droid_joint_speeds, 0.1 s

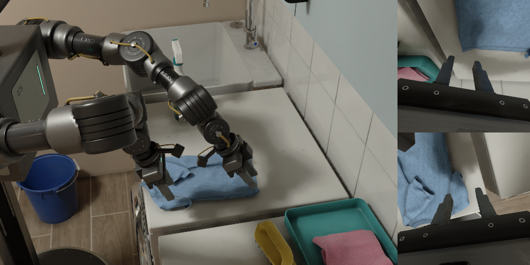R joints 113 19 -119 125 -60 -14 7, 490 -131 86, 34 9 -94, 10 -99 -6, 44. L joints 96 -20 -121 42 -57 0 -28, 717 -67 63, 52 -1 -85, 9 99 4, 36. Torso joints 703. Base. Camera 613 -1078 995, -3 80 -61, 100 2 -3

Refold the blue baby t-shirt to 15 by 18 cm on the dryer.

[0.03, 0.03, 0.01, 0.02, 0.00, 0.02, -0.01, 0.60, 0.01, -0.02, 0.02, -0.03, -0.03, 0.01, -0.02, 0.67, -0.012, 0.000, 0.000, 0.00]
